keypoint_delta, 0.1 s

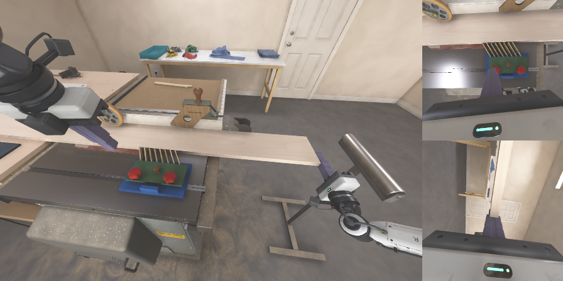R 437 445 371, 13 0 99, 0 -100 0, 0. L -260 260 255, 0 95 31, 100 0 0, 0. Base. Head 0 44. Camera 1373, 0 69 72, 100 0 0

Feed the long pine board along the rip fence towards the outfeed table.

R478495503496511499497511501 L500500500504500500495500500 B500500500 E500500
